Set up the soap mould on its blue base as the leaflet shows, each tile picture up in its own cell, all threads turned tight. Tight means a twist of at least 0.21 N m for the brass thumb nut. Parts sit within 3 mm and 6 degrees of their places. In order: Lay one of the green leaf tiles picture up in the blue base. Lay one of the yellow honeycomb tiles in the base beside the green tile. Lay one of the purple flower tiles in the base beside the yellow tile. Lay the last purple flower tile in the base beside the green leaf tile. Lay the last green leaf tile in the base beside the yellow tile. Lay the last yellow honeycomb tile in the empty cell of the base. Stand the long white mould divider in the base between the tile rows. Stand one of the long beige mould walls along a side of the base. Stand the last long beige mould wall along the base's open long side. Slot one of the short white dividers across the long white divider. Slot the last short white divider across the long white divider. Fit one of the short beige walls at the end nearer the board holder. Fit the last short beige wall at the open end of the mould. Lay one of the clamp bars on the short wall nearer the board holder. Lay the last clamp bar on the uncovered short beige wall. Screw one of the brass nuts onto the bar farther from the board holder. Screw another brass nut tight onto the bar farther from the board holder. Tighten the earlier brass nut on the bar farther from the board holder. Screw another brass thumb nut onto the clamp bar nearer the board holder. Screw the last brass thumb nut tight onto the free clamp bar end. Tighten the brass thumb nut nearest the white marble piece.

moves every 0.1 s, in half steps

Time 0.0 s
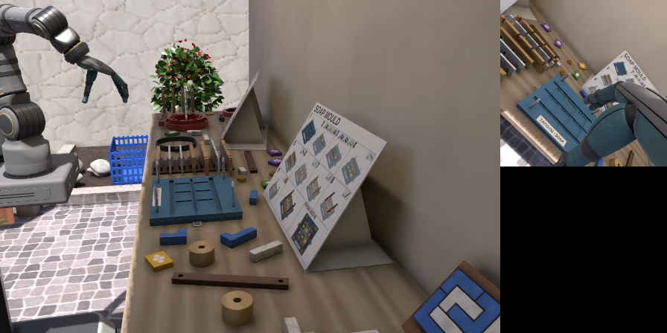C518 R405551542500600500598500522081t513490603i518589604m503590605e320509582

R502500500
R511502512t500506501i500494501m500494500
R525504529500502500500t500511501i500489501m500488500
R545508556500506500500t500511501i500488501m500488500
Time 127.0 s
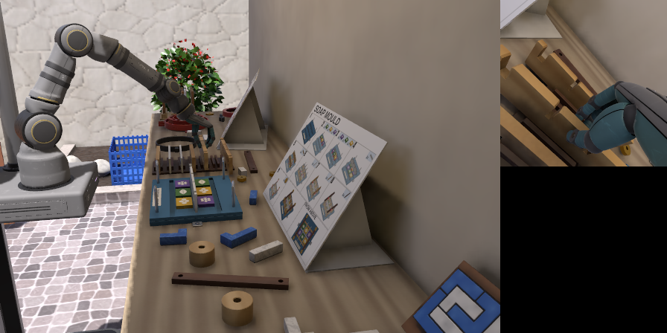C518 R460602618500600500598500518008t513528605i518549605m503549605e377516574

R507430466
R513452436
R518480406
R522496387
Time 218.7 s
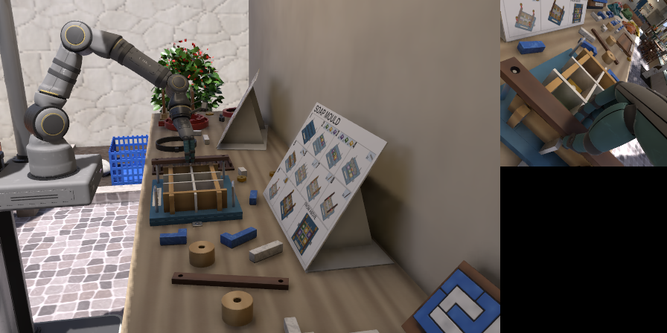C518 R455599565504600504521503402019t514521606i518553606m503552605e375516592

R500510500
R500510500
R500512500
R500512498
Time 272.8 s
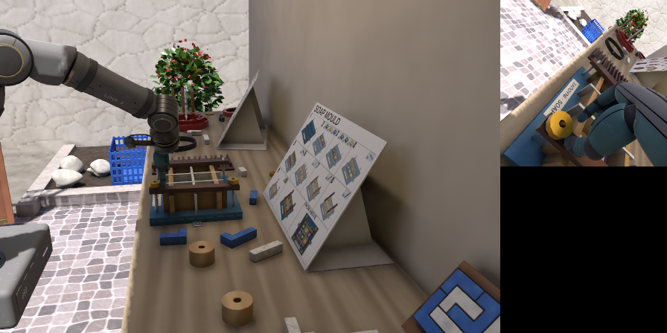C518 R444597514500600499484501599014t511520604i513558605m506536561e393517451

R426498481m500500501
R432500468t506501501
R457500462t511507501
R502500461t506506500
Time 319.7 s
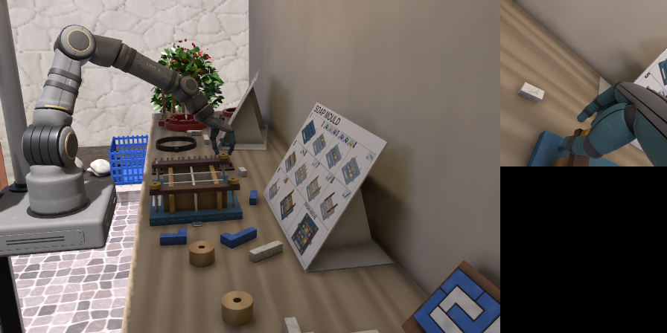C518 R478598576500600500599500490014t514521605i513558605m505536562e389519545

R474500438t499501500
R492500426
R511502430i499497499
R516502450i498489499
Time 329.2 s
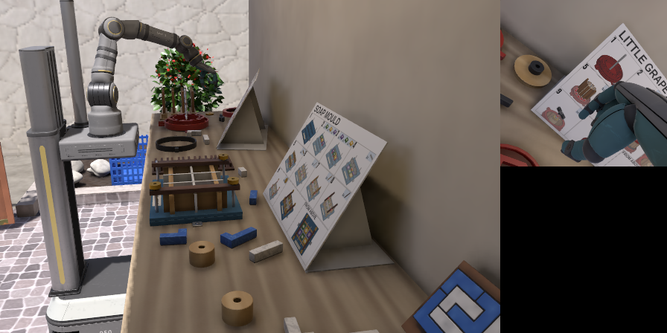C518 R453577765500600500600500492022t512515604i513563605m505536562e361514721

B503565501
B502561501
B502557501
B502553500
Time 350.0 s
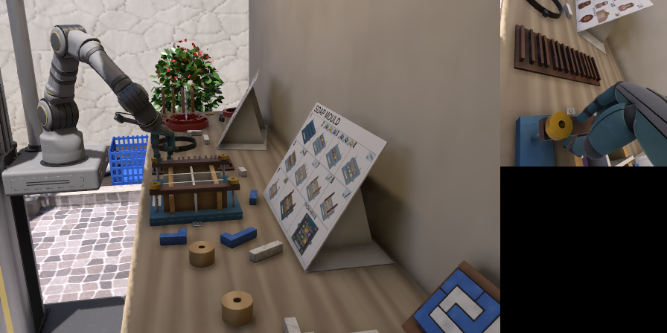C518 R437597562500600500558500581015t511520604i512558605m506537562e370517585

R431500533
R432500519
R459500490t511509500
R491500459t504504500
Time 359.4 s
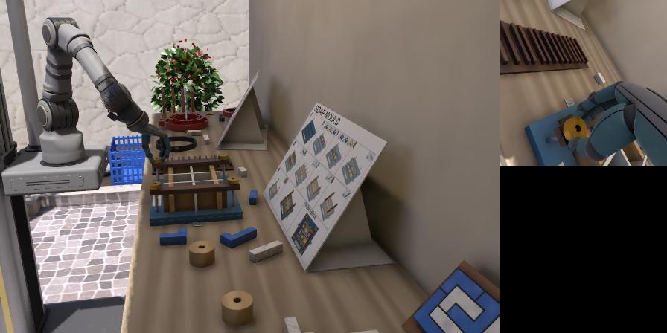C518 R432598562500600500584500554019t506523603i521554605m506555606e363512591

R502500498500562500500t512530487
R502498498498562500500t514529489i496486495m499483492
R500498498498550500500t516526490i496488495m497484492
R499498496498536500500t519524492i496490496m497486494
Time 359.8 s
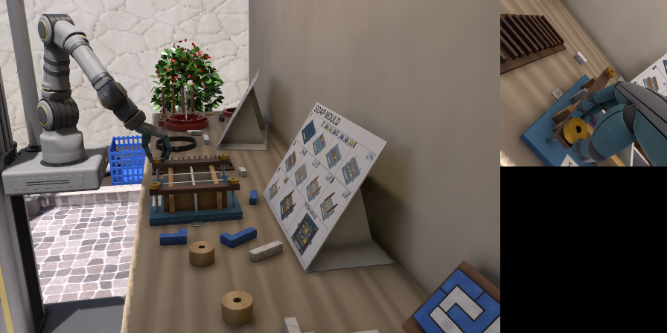C518 R432598562500600500597500522017t501524603i522552605m507555606e357510597

R500500498500492500500t521523492
R500500500t523523492i496489496m498484493
Ri496486495
Rm499486493
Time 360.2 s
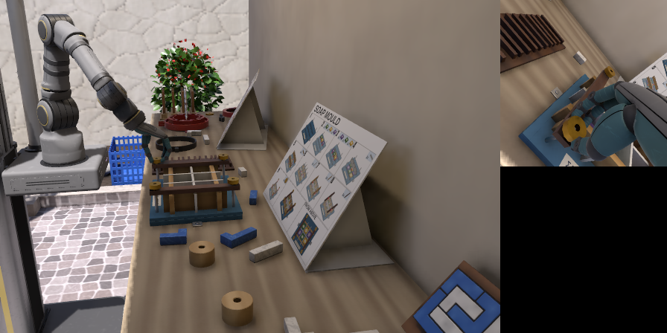C518 R432598562500600500597500526017t505524603i522554605m504553605e358510596

Rm500488494
R500500502500500500500t519522492i495486495
hold
hold
hold
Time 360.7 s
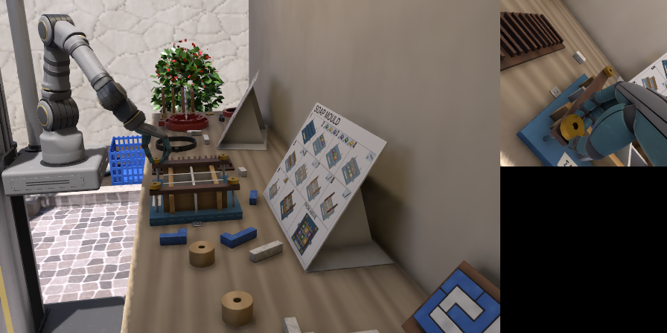C518 R432598561501600500597500526016t508524604i519555605m504550604e358510596

Rm500492497
hold
Rt511516495i499489496m500495498
R498500509t504505499i500497499m500499499
Rt500499500i500501500m500501500
Rt501498500i499501500m500501500
Rt502498500i499501500m500501500
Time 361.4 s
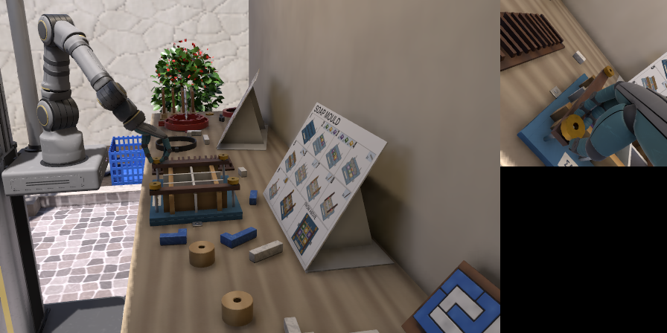C518 R432598561500600500597500526020t506522603i520557606m504552604e358510596

Rt502498500i500502500m500502500
Rt503494500i500506500m500507500
Rt505494501m501509500
Rt505496501i501503500m501510500
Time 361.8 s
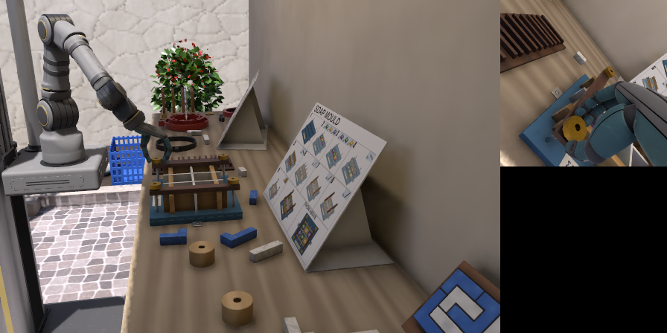C518 R432598562500600500597500526031t509517604i519562606m504558604e358510596

Rt503499501i501500500m501505501
Rm501501501
hold
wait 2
R502496500
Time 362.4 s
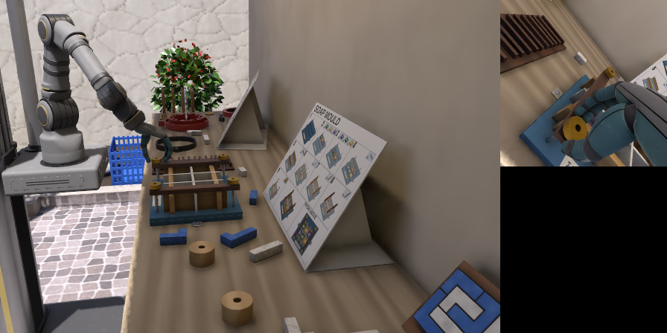C518 R432598562500600500597500526034t512516605i520563606m506563605e358510596

R504478501t501499500i500501500m500501500
R513458505500498500500
R543446509500490500500
R577448514500480502500
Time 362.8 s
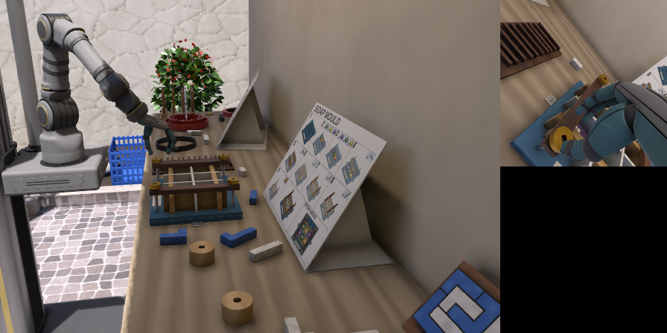C518 R436591563500600500596500529036t513515605i520563606m506563605e357510597

R608470517500472502500
R625492520500468500500
R632508523500466500500
R632514523500466498500
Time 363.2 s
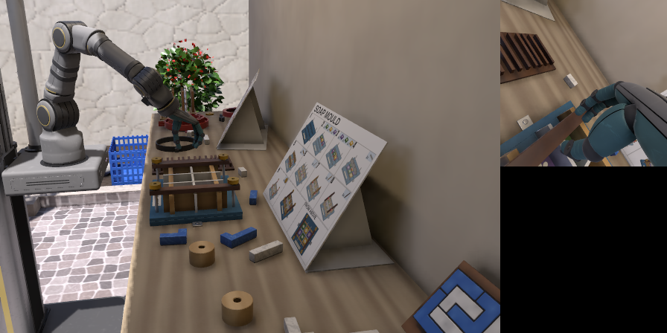C518 R457589566499600500588501547036t513515605i520563606m506564605e370515591

R627514521500466498500
R619514519500470498500
R596512516500476498500
R566510510500484498500
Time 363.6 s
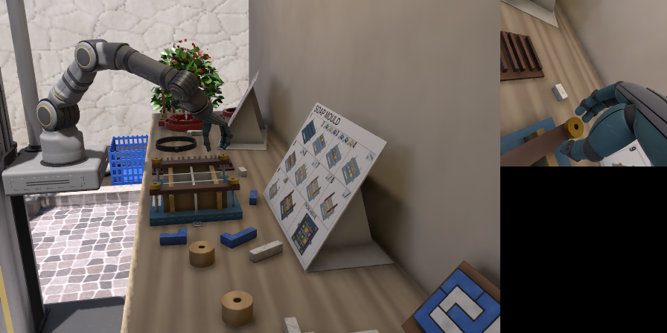C518 R476592570499600500579501561036t513515605i520563606m506564605e387527585

R538516506500490498500
R519524504
R509532502
R504532501
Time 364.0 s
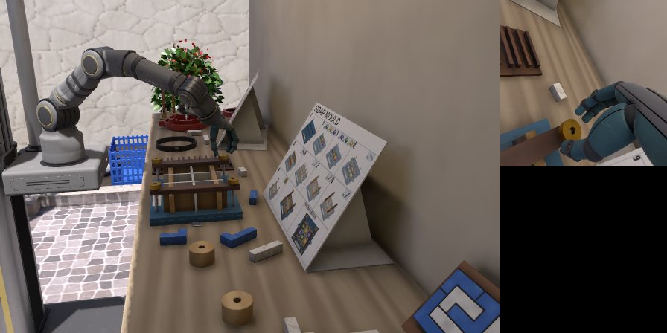C518 R480596571500600500577500564036t513515605i520563606m506564605e392533583

R500522500
hold
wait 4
R500500498
hold
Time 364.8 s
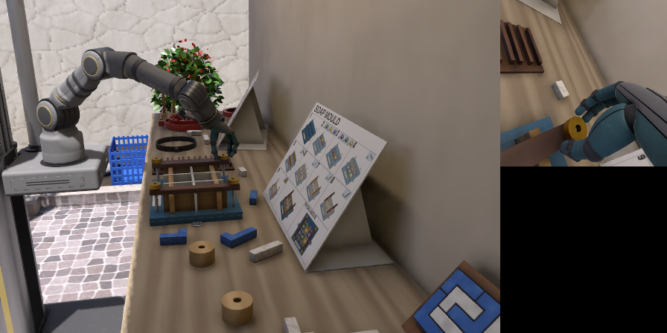C518 R480598570500600500577500564036t513515605i520563606m506564605e392533583

hold
Rt500506500i500493500m500494500
Rt500512500i500488500m500488500
Rt500506499i499497499m500497499
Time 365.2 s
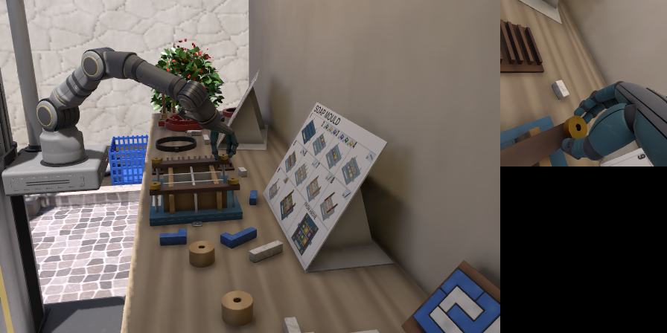C518 R480598570500600500577500564026t513520605i520558606m506559606e392533583

Rt501515496i499493498m499494497
Rt502526489i498488495m499489494
Rt503532486i498483495m499485494
R500498500502510500500i498483494
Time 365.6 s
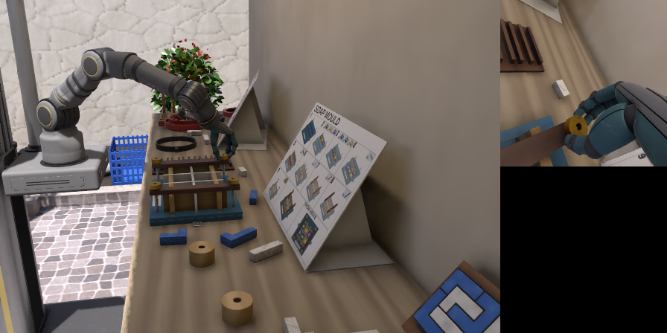C518 R479598570500600500577500564021t513523604i520557605m505557604e392533583

R500498502502530500500t503531486i497482494m500485494
R502498502500548500500
R502496502500558500500
R502498500500560500500t506531486
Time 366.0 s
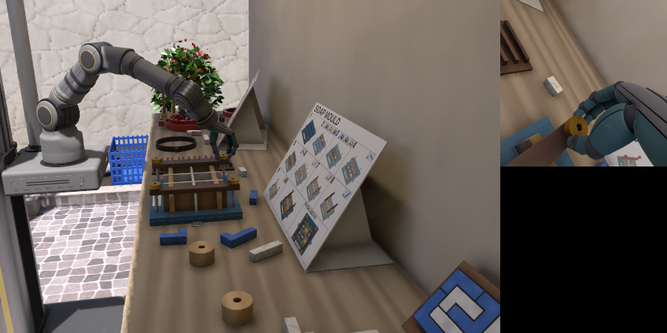C518 R479598570500600500589500545020t509523604i520556605m505556604e389529586

R502498500500562500500
R502496498500562500500
R502496498500562500500t510531486i498484495
R502496498498554498500
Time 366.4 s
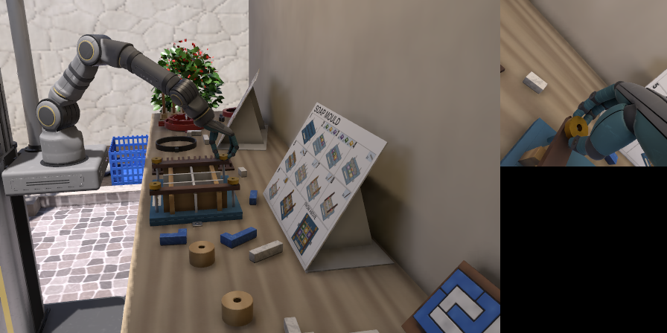C518 R479598570500600501599500510020t508524604i521555605m506556604e386524593

R502498498498542498500
R502498500498530500500
R502498500500522500500t512532485i496485494
R502498500500520500500
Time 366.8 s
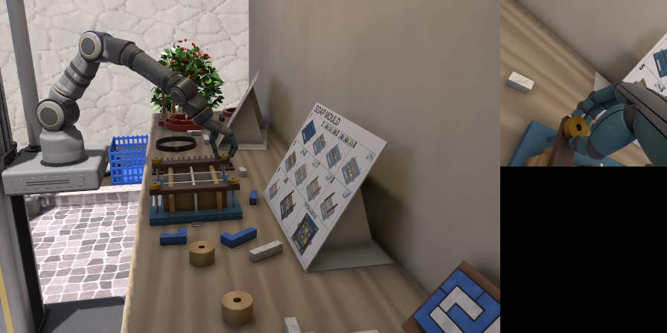C518 R479598570500600500599500489019t508524604i522555605m506556604e386522598

R502498500500520500500
R502498500500520500500
R502498500500522500500t514532485
R502498498500522500500
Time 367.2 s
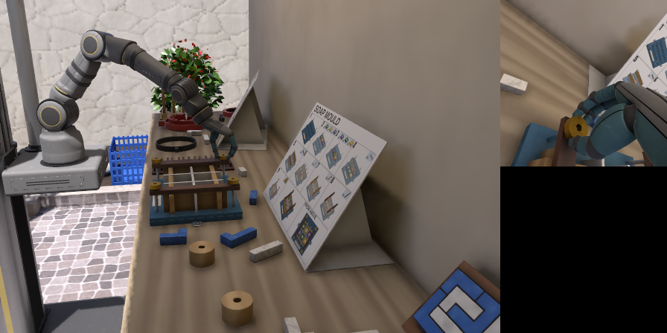C518 R479598570500600501597500477019t508524604i521555605m506556604e386522602

R502498500500522500500
R502498500500520500500
R502498500498520500500t515532484i496484494
R502498500498520500500
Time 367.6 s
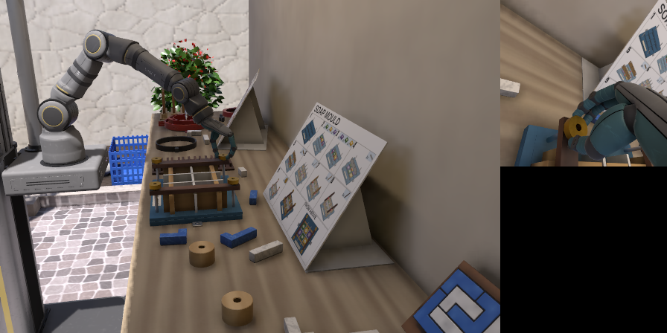C518 R479598570501600501594500465019t508523604i521555605m506556604e387522606

R502498500498522500500
R500498500500522500500
R500498500500522500500
R500498500500522502500t516533484i498484494
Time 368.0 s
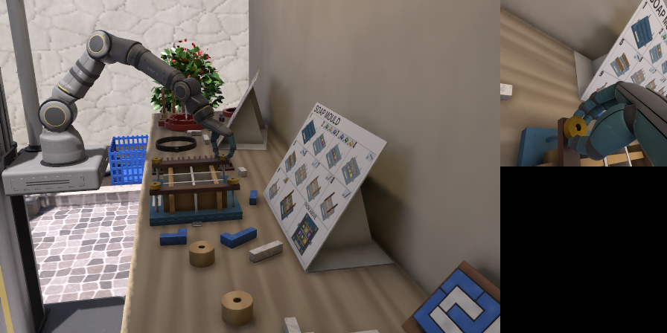C518 R479598570501600500589499454019t509523604i519555605m506556604e388523610

R500500500500494500500
hold
hold
hold
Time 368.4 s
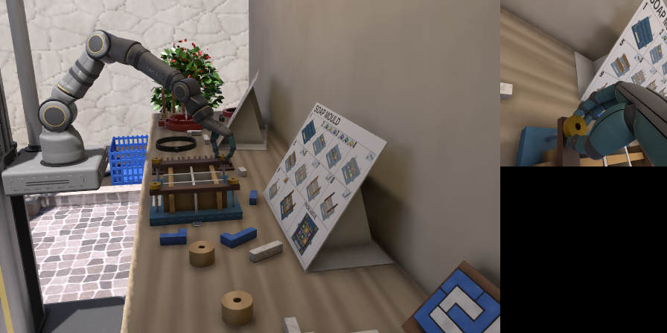C518 R479598570501600500590499457020t510523604i520556605m506555604e388523609

hold
Rt509518494i498491497m499493497
Rt501500500i500499500m500499500
Rt500499500i500501500m500501500
Rt501499500i500502500m500502500
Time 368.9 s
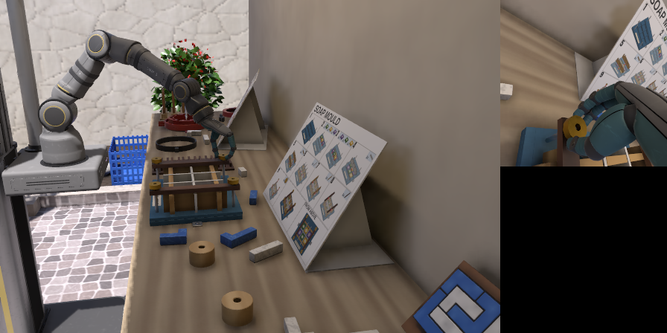C518 R479598570501600500590499457023t509521604i521557605m505556605e388523609

Rt501499500i500502500m500502500
R500500500t501498500i500503500m500503500
Rt502494500i500505500m500506500
Rt503495500i500503500
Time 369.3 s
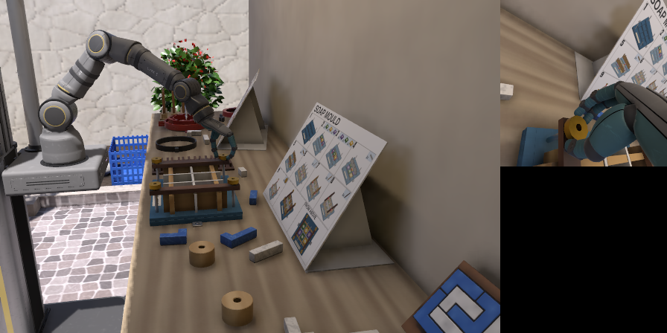C518 R479598570501600500590499457031t511517604i521561605m505561605e388523609

Rt502497500m500502500
Rt501500500
Rt501501500
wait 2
Rt500494500i499507500m500506500
hold
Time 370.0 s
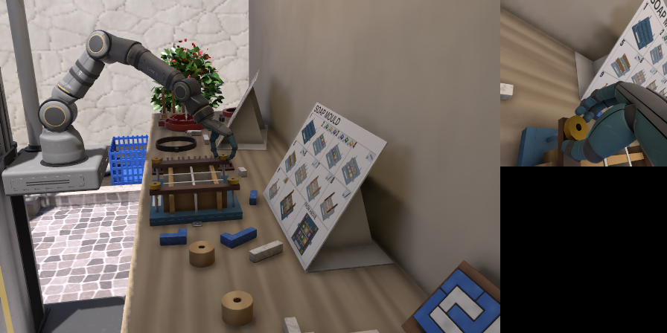C518 R479598570501600500590499457038t512514604i520565605m505565605e388523609

hold
Ri500502500
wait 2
R500488500
R500466500
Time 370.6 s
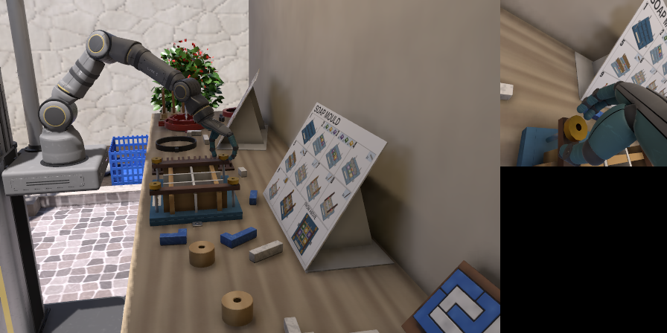C518 R479598570501600500590499457045t512511604i520568605m505568605e388523609

R490440502
R473418506
R446410514
R418412520
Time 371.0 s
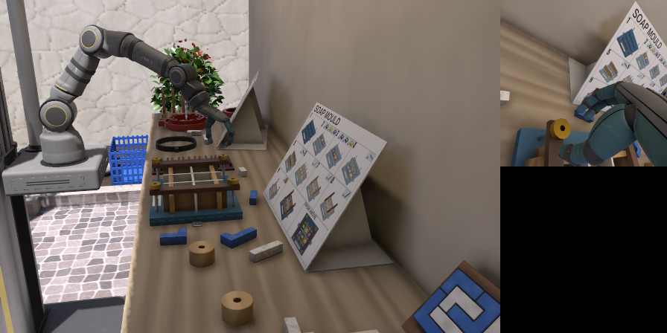C518 R475586571501600500590499457045t512511604i520568605m505568605e381518610

R401422524
R397430524
R408442520
R430456515
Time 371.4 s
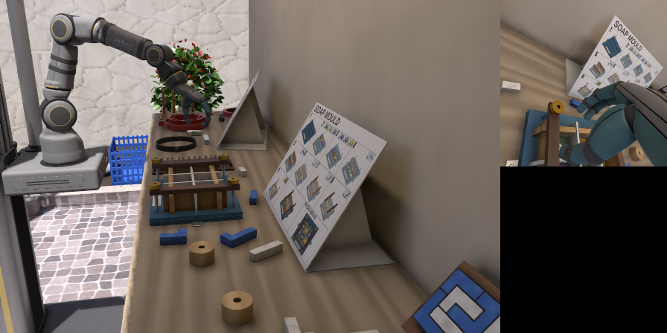C518 R459573575502600500590499457045t512511604i520568605m505568605e360510607

R455472510
R478486505
hold
hold
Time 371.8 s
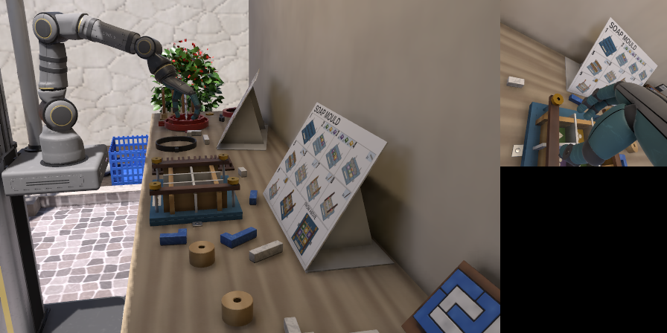C518 R453569576501600500590499457045t512511604i520569605m505568605e352508603

hold
hold
hold
hold
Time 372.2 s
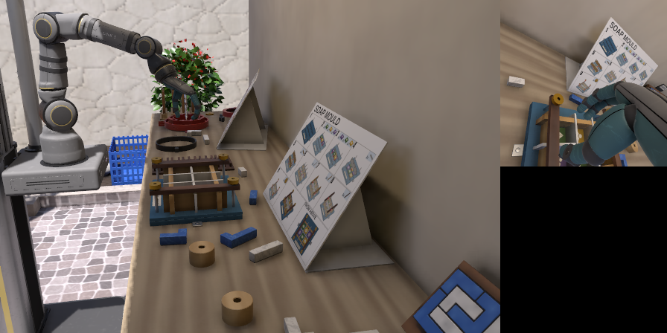C518 R453569576501600500590499457045t512511604i520569605m505568605e352508603

hold
hold
hold
hold
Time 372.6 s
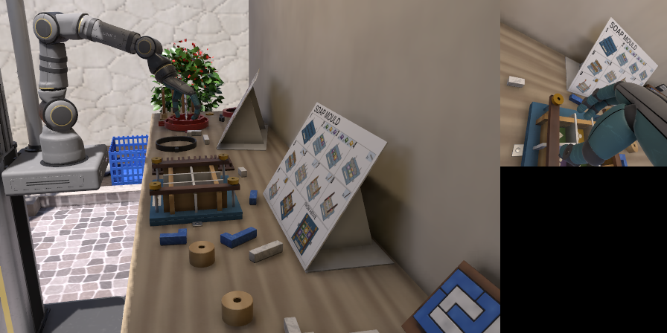C518 R453569576501600500590499457045t512511604i520569605m505568605e352508603

done
